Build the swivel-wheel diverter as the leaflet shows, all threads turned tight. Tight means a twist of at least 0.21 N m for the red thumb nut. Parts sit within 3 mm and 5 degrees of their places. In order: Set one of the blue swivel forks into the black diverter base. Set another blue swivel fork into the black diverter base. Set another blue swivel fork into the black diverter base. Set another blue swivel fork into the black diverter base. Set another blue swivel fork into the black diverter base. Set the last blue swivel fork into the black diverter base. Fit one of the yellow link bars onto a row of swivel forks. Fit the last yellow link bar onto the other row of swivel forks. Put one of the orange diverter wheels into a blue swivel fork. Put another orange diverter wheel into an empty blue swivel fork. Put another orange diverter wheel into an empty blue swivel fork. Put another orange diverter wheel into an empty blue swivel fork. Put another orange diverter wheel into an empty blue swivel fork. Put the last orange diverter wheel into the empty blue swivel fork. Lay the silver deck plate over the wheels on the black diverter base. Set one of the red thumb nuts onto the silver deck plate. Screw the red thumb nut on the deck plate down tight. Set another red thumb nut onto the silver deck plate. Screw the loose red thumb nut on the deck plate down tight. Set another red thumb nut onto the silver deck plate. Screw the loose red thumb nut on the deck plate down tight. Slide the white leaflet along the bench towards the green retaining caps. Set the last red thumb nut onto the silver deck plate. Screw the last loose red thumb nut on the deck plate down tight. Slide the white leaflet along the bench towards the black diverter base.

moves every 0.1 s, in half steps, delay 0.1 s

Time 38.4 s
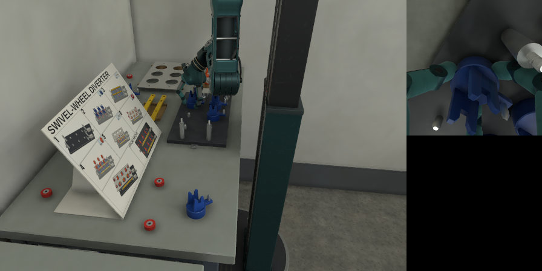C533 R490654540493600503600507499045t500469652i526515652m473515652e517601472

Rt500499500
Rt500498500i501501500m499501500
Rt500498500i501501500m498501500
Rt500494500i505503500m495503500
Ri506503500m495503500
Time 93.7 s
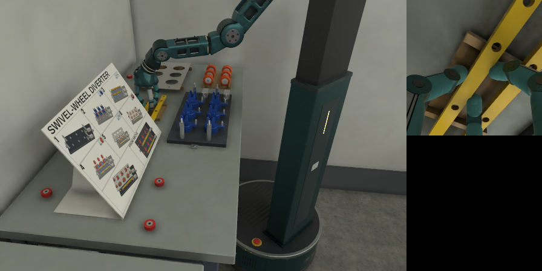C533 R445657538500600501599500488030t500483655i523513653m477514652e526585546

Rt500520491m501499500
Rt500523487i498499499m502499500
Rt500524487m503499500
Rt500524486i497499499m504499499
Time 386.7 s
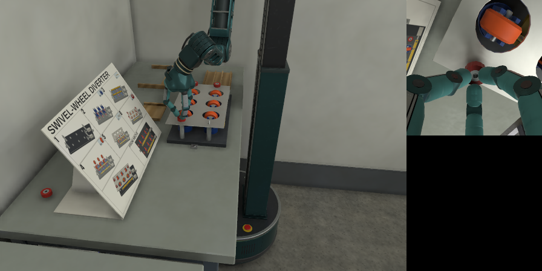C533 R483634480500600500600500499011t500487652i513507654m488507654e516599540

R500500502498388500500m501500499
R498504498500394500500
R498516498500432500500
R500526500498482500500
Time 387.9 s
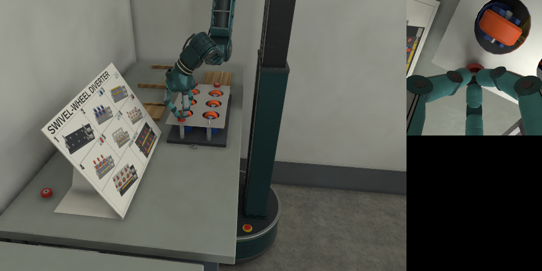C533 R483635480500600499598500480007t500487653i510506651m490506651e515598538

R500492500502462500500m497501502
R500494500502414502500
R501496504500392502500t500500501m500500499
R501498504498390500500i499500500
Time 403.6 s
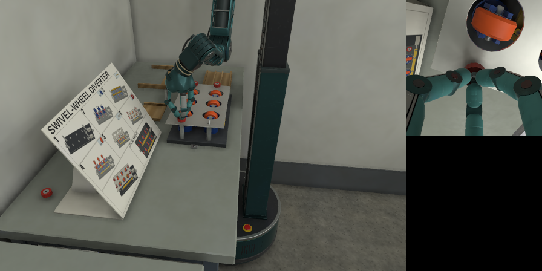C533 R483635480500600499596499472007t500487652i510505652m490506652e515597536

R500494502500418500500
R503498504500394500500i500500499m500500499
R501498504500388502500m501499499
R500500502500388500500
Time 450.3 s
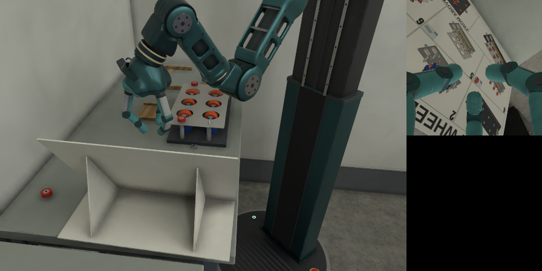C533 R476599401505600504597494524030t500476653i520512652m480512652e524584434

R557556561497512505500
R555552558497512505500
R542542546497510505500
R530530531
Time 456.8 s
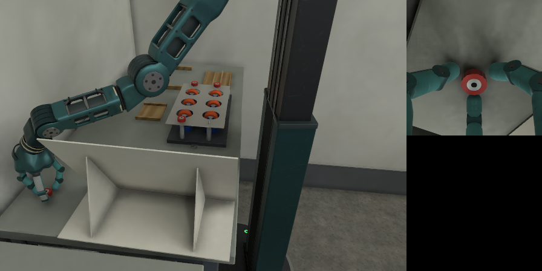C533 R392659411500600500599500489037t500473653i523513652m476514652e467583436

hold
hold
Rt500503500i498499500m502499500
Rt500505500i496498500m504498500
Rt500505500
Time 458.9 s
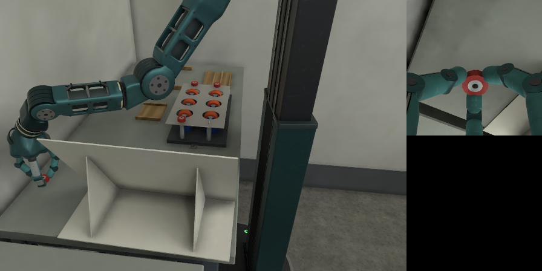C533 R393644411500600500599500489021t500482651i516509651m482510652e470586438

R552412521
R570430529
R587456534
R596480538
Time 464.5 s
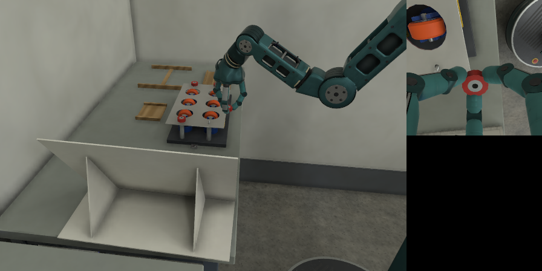C533 R519626477501600500571499430021t500482651i516509651m483510652e591592441

R430500506500480502500i482492490
R462518502500488502500i482492490
R488524502i482492490
R498516500i481492490m520488488
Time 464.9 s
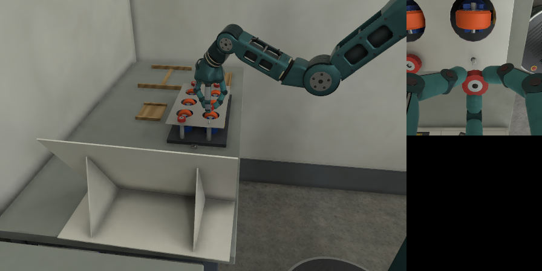C533 R506627478501600500579499439021t500482651i516509651m483510652e580585444

R502508500i481492490
Ri481492490m520488488
Ri481492490m520488488
Ri481492490m520488488
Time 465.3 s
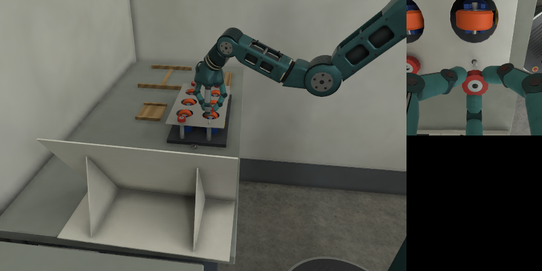C533 R506628478500600500579500439021t500482651i516509651m483510652e581585444

R500502500i481492490m520488488
R502514500i481492490m520488488
R502532500t499513494i481492490m520488488
R502536500t499513494i481492490m520488488
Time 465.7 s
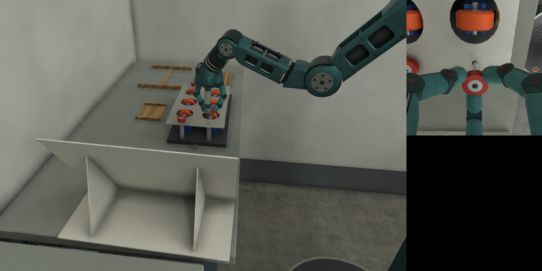C533 R507631478500600500579500439021t500482651i516509651m483510652e581585444

R500532502t499513494i481492490m520488488
R500526502t499513494i481492490m520488488
R500524500t499513494i481492490m520488488
R500516500t499513494i481492490m520488488
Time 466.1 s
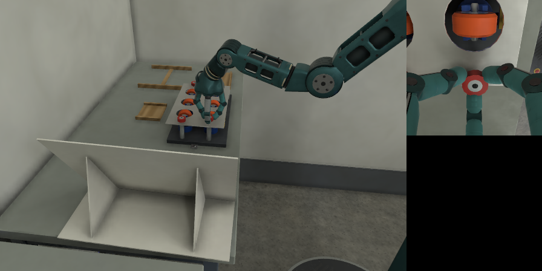C533 R507637478500600500579500439021t500482651i516509651m483510652e582586443

Rt499513494i481493490m520488488
Rt499513494i481492490m519488488
Rt499513494i481493490m519488488
Rt499512495i482493491m518488489
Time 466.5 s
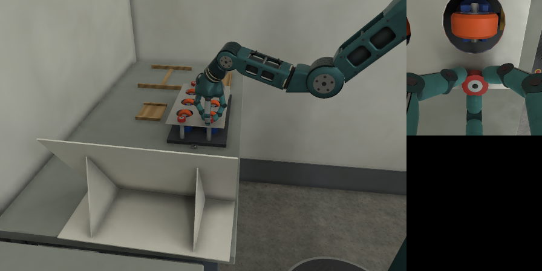C533 R507638478500600500579500439021t500482651i516509651m483510651e582586443

R500502500500508500500t499511495i483494491m517489490
R500502500500522500500t499510496i484494492m516490491
R500504500500552498500t499509496i486495493m515490491
R500504498500582498500i486495494m515490492
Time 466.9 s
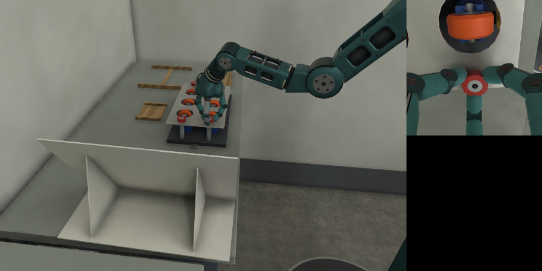C533 R507638478500600500572500431022t500482652i516509651m482510651e581586443

R500504498500600500500t499509496i487496494m515491492
R500504498500604500500t499509496i486495494m515490492
R500504498500604500500i486495494m515490492
R498502498500602498500t499509496i486495493m515490491
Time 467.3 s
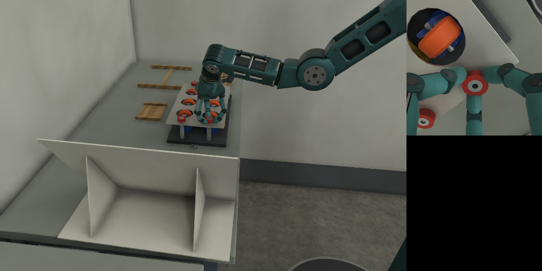C533 R507638478500600499510500401022t500481652i517510651m483510651e573580442

R498502500502572498500t499509496i486495493m515490491
R498502500502532500500t499510496i485495493m515490491
R498502500500508500500i484494492m516489491
Rt499512495i482493491m517489490
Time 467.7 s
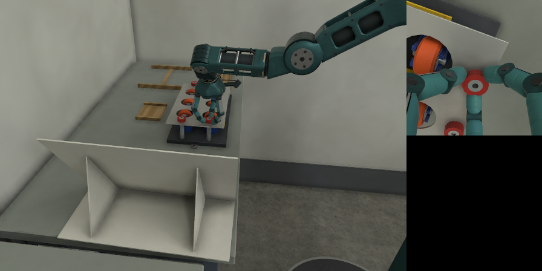C533 R507638478500600500470500405022t500481652i517510651m483510651e564570443

R498502500i482493491m517489490
Rt499510496i485494493m515490492
Rt500504498i493497497m506496497
Rt500499500i501500500m499500500
Rt500499500
Rt500499500i501501500m499501500
R498498498500498500500t500499500
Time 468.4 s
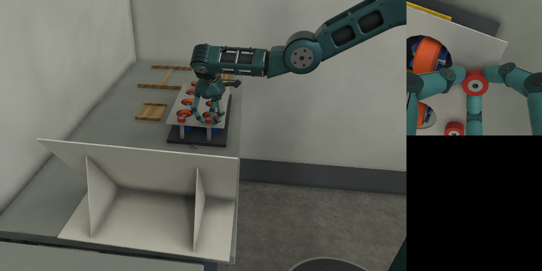C533 R507638478500600500469500405025t500480652i518511651m481511651e564569443

R500492498500492500500
R500480498500482500500
R500468500500472500500m501499500
R500474500500476500500
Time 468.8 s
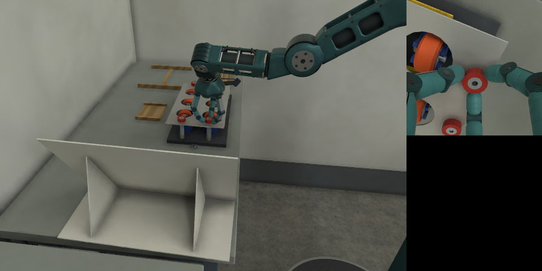C533 R507636478500600500475500403027t500478652i519511652m481511651e566572443

Rt500499500m500500501
Rt500498501i501500501m499501501
Rm498501501
Ri501501501
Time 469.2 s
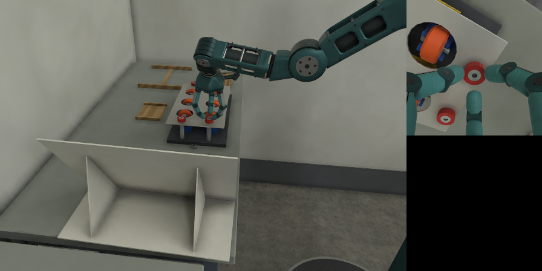C533 R507633478500600500486500401027t500478652i519511652m481511652e568574442

Rt500499500
R502500500500484500500t500506499i496498500m504498500
R502500500500448500500i491495500m509495500
R502500500498416500500i495497500m504497500
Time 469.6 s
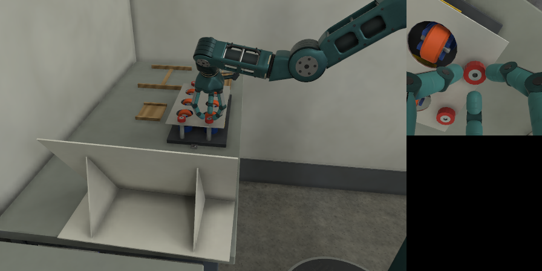C533 R507633478500600500490500401028t500478653i519511653m481511653e568575442

R500500500500404500500t500504501i495497500m505497500
R500500502500402502500t500504501i497498500m503498500
R502500502500402502500t500502500i499499500m501499500
R502500502500416500500t500506497i492495496m508495496
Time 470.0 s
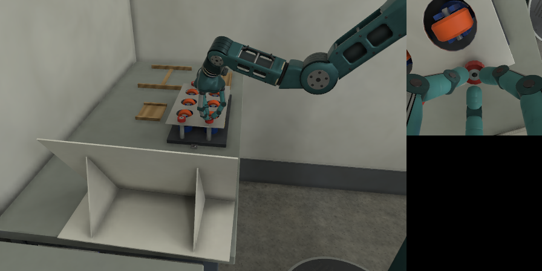C533 R507633477500600500552499415013t500485653i513507653m487507653e578584442

R500500502500452500500t500502500i499499500m501499500
hold
hold
hold
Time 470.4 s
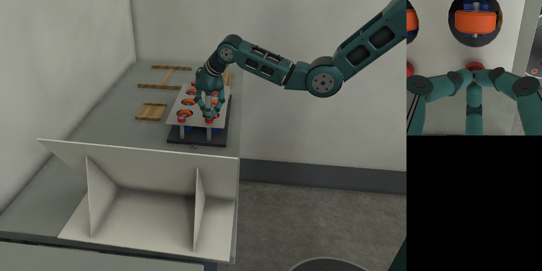C533 R507633478500600500581500441006t500488652i510506652m490506652e581586444

hold
hold
R502500500
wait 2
R500516500
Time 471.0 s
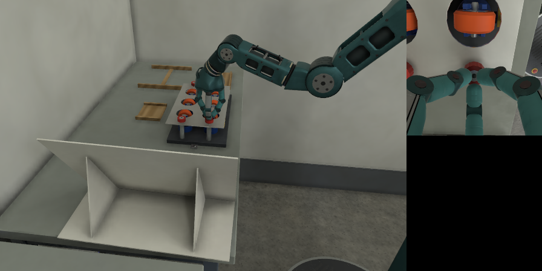C533 R507633478500600500581500441008t500488653i511506653m489506653e582586443

R500530500500508500500
R502524500500546500500
R502524498500588498500
R500522498499610496500i502501501
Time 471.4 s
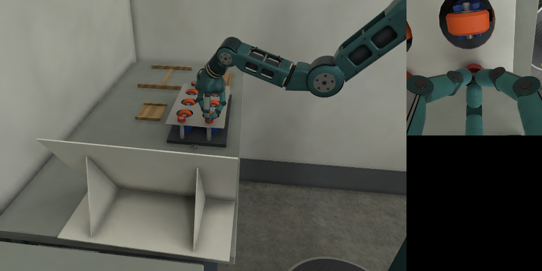C533 R507635478499600500566501425007t500487653i509505651m490506652e581585443

R500522500499616496500i503502501m499501501
R498522500500618498500i503502502
R500520500500610498500m498501502
R500506500500570498500
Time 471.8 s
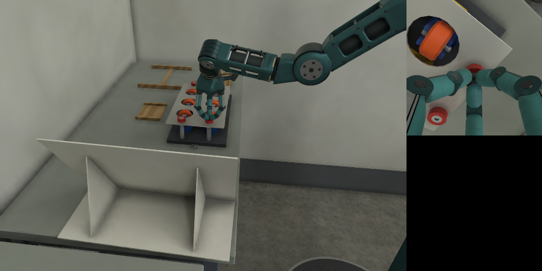C533 R507635478499600500490500401006t500488653i510506651m490506651e570577442

R500494500500520498500t500499500i503502503m497502503
R498492500500460498500
R502494498500412500500i503502502
R506496497500390500500i500500499m500500499
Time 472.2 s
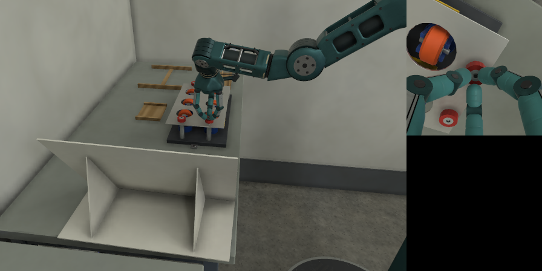C533 R506634478500600499491499400011t500487653i512507654m488507654e567574442

R506498499500386500500i499499499
R500500502500386500500
R499504504500392502500
R499516504500430502500
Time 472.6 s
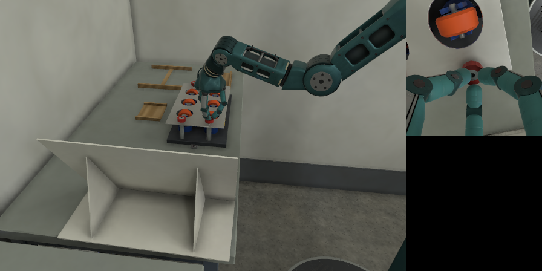C533 R507633477501600500567499425010t500487653i512507653m489507653e579584442

R500526502500480502500
R504524497500542500500
R502524498498590498500
R500522498497612496500m500500501
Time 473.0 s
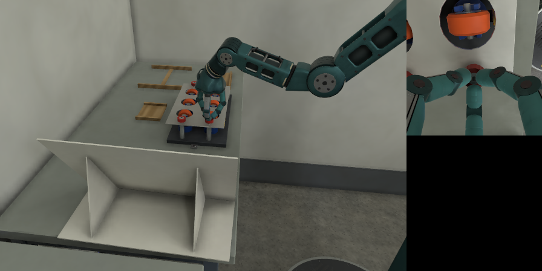C533 R507635478499600500567501425008t500487653i510506651m489506651e581586443

R498522498499618496500
R498522498499618496500
R500520500502610498500i502501502m499501502
R500506500502572498500t500501500i503502502
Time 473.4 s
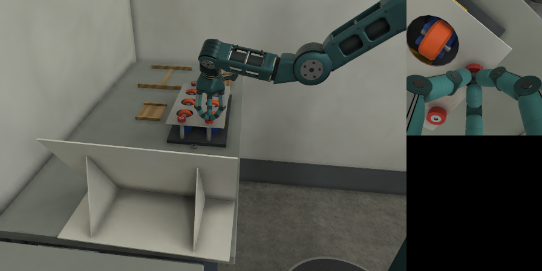C533 R507635477499600499491499400007t500487652i510506651m490506651e570577442

R500494502502522498500i503502503
R500492502500462498500t500501500m498501502
R502494500500414498500m498501501
R506496499502392500500i500500499m499500500
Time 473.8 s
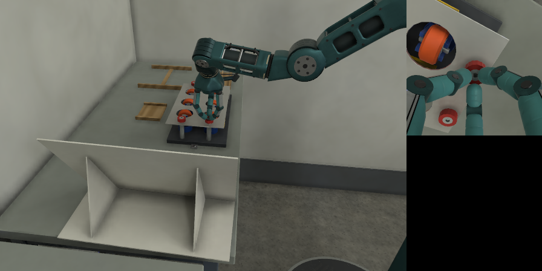C533 R506634478500600499491499400009t500488653i512507654m489506653e567574442

R506498499502386502500m500500499
R502500502500386500500i499499499
R499504504500392500500
R499516504500432502500
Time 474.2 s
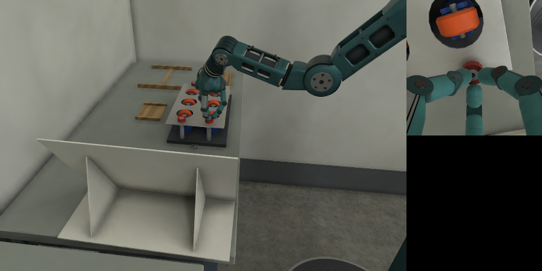C533 R507633477500600499567499426009t500488653i512507653m489506652e579584442

R500526502500482502500
R504524497500542498500
R504524497499588496500
R500522498499612496500
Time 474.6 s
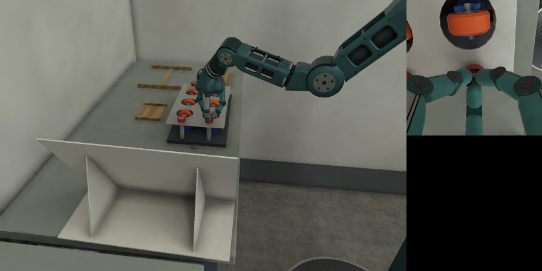C533 R507635478499600500567501425007t500488653i510506651m489506651e581585443

R500522498500618498500
R500522498500618498500t500499500i502501502m500500502
R500520498500610498500m499500502
R500506500499572496500
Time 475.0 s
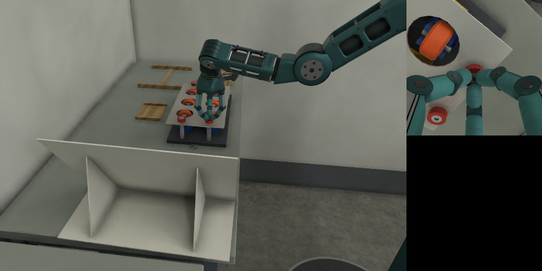C533 R507635478499600499491499400007t500487653i510506651m490506651e570577442

R500494500501522496500i503502503
R500492500502462498500m497502502
R502494500500414500500m498501501
R508496499500390500500t500501500i500500499
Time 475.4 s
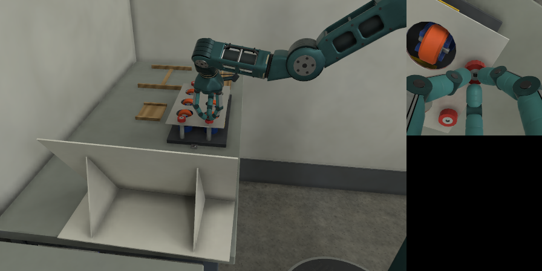C533 R506634477500600499491499400010t500487653i512507654m489507653e567574442

R506498501502386500500m501500499
R502500502502386500500
R498504502500392502500
R498516502500432502500
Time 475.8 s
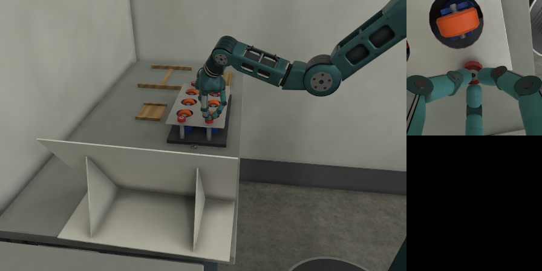C533 R507633477501600500567500426009t500488653i512507653m489506652e579584442

R500526502500482500500
R504524499500542498500
R504524499498588498500i500500501
R502522500498612498500
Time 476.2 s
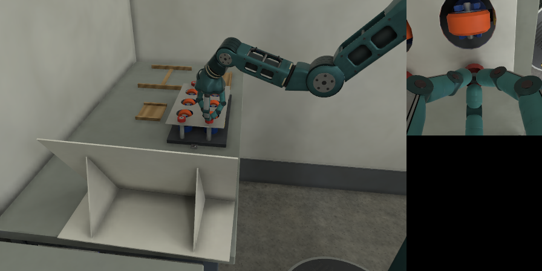C533 R507635478499600500567501425007t500488653i510506651m490506651e581585443

R500522500499618496500m499501502
R500522498499618496500i502501502
R500520500500610498500t500499500m498501502
R500506500501572496500i502501503
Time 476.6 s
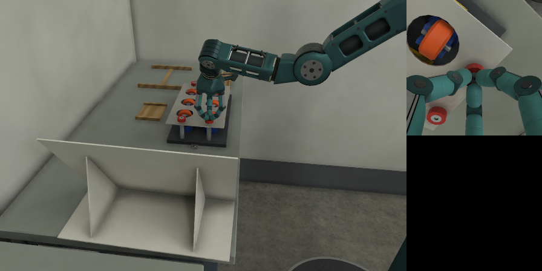C533 R507635478498600499491499400006t500487653i510506651m490506651e570577442

R500494500501522496500i503502503
R500492500500462498500m497502502
R502496500500414500500m499501501
R506496501502390500500i501500500m500500499
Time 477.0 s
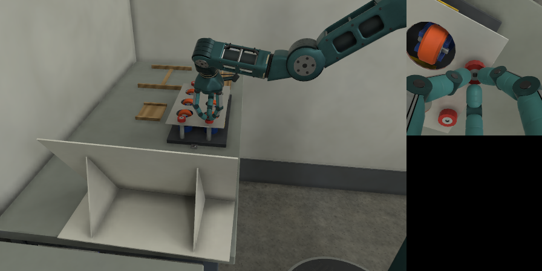C533 R506634477500600499491499400010t500487653i512507654m488507653e567574442

R506498501502386500500i500500499
R502500502500386500500
R500504502500394500500i499500499
R498516502500432502500
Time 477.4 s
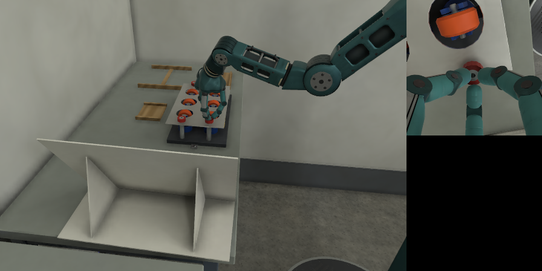C533 R507634477501600499567499426010t500487653i512507653m489507652e579584442

R500526502500482502500
R504524499500542500500
R504522497498588498500m500500501
R500522498497612496500
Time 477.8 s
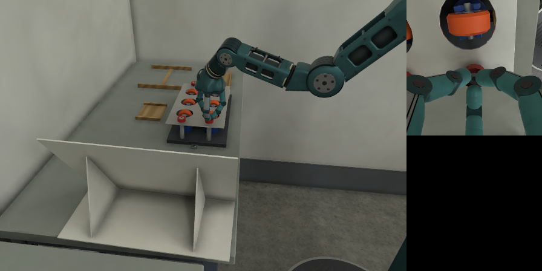C533 R507635478499600500566501425008t500487653i509505651m489506651e581586443

R500522500499616496500t500504498i498499499m502499499
R500522500499618496500t500508496i493496496m507496496
R500520500501612496500t500512494i487493493m512493493
R504518497501572496500t500514493i486492491m514492491
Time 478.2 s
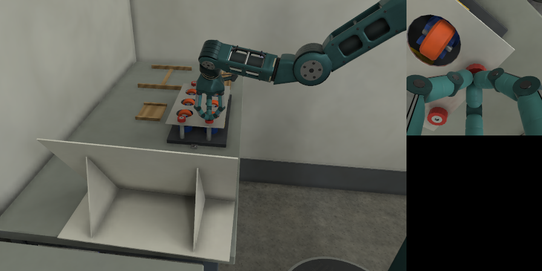C533 R507635478499600499491499400000t500490650i506504649m493504649e570577442

R503516495500528498500t500514493i485491490m514492490
R503516493500508498500t500512494i486492491m513492491
Ri487493492m512493492
Rt500510495i488493493m511494493
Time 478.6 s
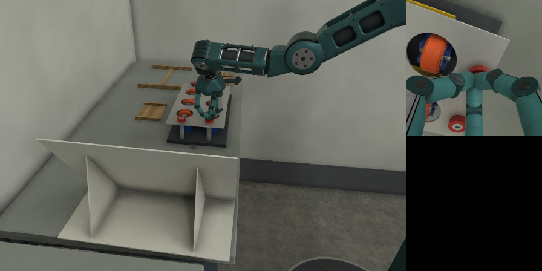C533 R507636479499600501469500405000t500492650i505503648m494503648e564570443

R501512492t500509496i490494494m510494494
R501500492498500498500m509495494
R501490492498492498500t500508496i491495495m508495495
R501488494498454498500t500496502i506503504m495503504
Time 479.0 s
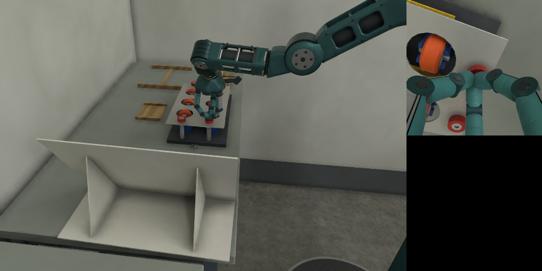C533 R507635478500600500470500405000t500491651i506503649m494504649e565570443

R499490494500414500500t500496502
R506496497502392500500
R506498501500386500500i502501501
R503500504500386500500
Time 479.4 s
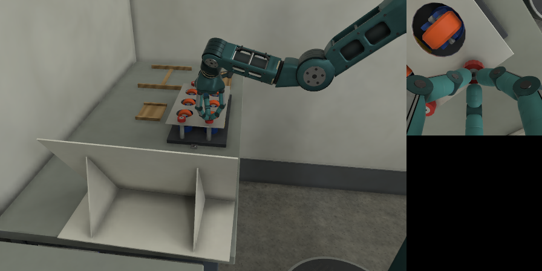C533 R507634477500600500531500405008t500487653i511506653m489506652e573580441

R499504504500392502500
R499516504500432502500
R500526500500482500500
R504524497500542498500
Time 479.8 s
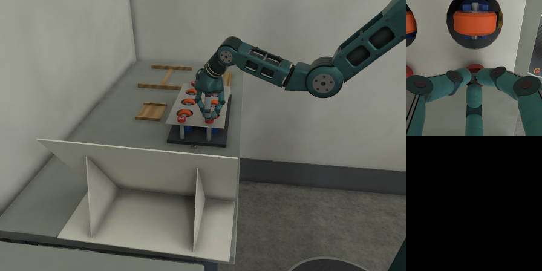C533 R506635478499600500580500440008t500487653i511506652m489506652e582586443

R504524497498588498500
R502524498497612496500
R500524498499618496500t500501499i502501501
R500524498499618496500i503502502
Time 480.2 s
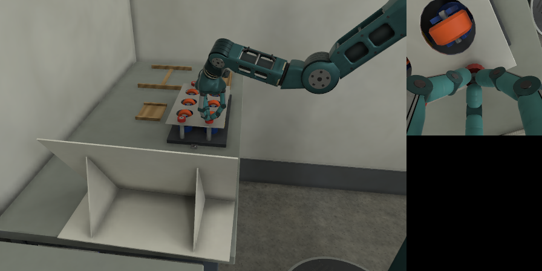C533 R507635478499600499531500405007t500487653i510506651m490506651e577582442

R500520498499610496500m498501502
R500506500501572496500
R500494500501522496500i504502503m497502502
R502492500502460498500m496502503
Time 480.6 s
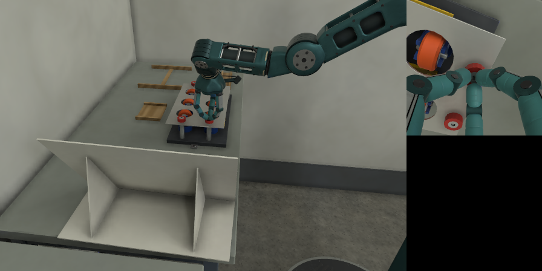C533 R507635478500600500471499404007t500487652i510506652m491505652e565571443

R504494499500414500500i503502502m497502502
R508496499500392500500i499500500m500500499
R506498501500386500500i499499499
R502500502500384502500m501499499
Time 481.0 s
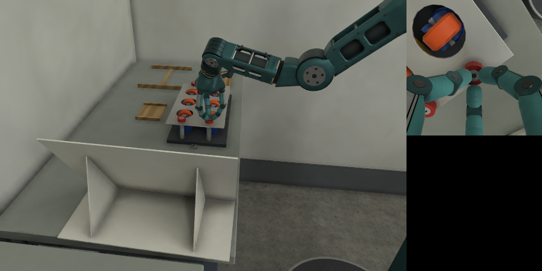C533 R507634477500600499531499405010t500488652i513507654m488507653e573580442

R498504502500394502500
R498516502502432502500
R500526502502482500500
R504524499500542498500
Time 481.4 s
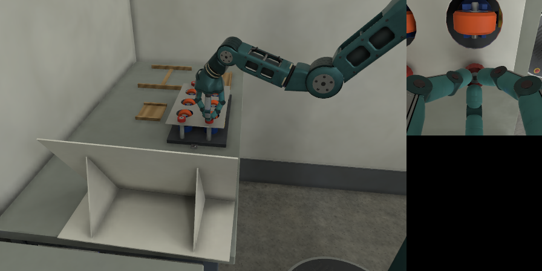C533 R507635478499600500580501440009t500488652i511506652m489506652e582586443

R504524499498588498500
R500524500497612496500
R500522500499618496500
R500522500501618496500i502501502
